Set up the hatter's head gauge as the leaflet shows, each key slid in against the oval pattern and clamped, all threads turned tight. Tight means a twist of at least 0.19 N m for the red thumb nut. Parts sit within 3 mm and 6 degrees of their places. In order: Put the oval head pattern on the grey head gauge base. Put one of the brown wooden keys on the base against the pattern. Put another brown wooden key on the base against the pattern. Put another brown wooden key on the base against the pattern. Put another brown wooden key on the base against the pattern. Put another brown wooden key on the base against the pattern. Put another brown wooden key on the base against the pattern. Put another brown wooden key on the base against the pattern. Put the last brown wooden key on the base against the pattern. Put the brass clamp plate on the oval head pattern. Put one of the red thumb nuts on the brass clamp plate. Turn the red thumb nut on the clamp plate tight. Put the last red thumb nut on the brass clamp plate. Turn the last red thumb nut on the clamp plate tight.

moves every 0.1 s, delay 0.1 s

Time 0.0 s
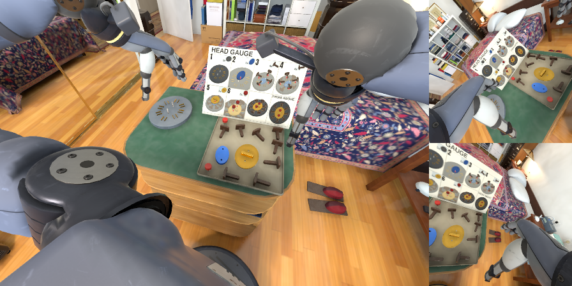C551 R547566314500600500563500578096t515488623i521606624m504606625r487607622l472604602e600519251 L467560343500600500437500422096t515512623i521394624m504394625r487393622l472396602e383531288

hold
B504500494
B514500480
R502501501 B523499466
L505501503 B525499463
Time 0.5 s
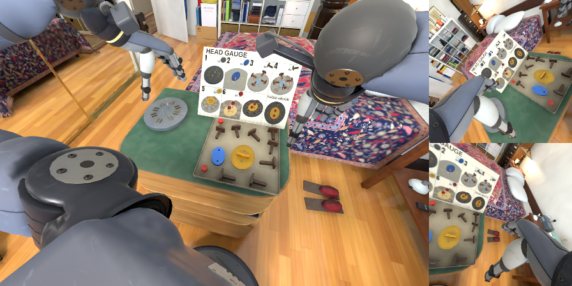C551 R548566315501600500563499578096t515488623i521606624m504606625r487607622l472604602e600519252 L467559343501600501437501422096t515512623i521394624m504394625r487393622l472396602e382531286

B518500475
hold
hold
hold
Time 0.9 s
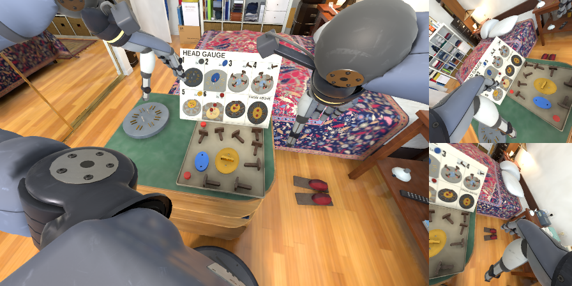C551 R547567314500600500563501578096t515488623i521606624m504606625r487607622l472604602e599519250 L467560343500600500437500422096t515512623i521394624m504394625r487393622l472396602e382530288

hold
hold
hold
hold
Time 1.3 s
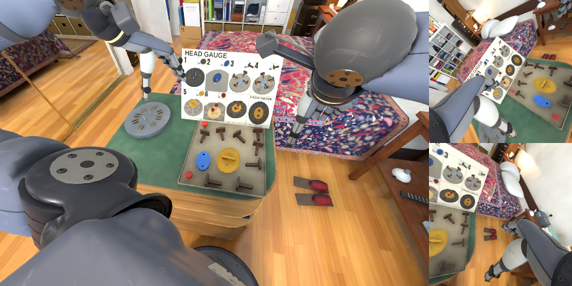C551 R547567314500600500563500578096t515488623i521606624m504606625r487607622l472604602e599519250 L467560343500600500437500422096t515512623i521394624m504394625r487393622l472396602e382530287

hold
hold
hold
hold
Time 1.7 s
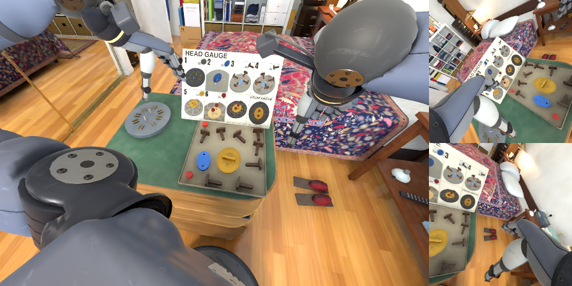C551 R547566314500600500563500578096t515488623i521606624m504606625r487607622l472604602e600519251 L467559343500600500437500422096t515512623i521394624m504394625r487393622l472396602e383531288

Li498500500m500512501r500507501l500501500
Li496500500m500543488r500533498l502518507
Li495500500m501558464r502561474l505549500
Lm502543455r502554453l507562474
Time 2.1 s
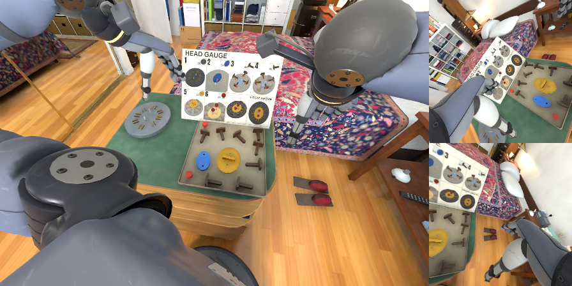C551 R547566314500600500563500578096t515488623i521606624m504606625r487607622l472604602e600519251 L467559343500600500437500422088t515512623i518395624m504425620r487416622l473407607e383531288

Li498500500m502519466r504530452l505543455
Lr502507473l503514462
Lm500502493r500501492l501500480
Lm500501495r500500495
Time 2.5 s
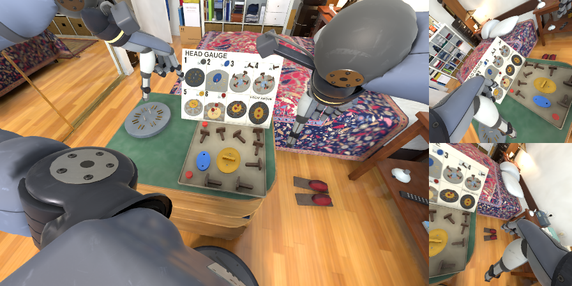C551 R547566314500600500563500578096t515488623i521606624m504606625r487607622l472604602e600519251 L467559343500600500437500422072t515512623i516395624m506456578r490460571l478461565e383531288

R501500500 L502500499500502500500t500493501i500507501m500500497l501500496
R504500500500501500500 L507500499500506500500t500488501i500511501
R508500499500502500500 L513500498500512500500t500487501i500513501
R513500499500503500500 L521500496500519500500t500495501i500505501
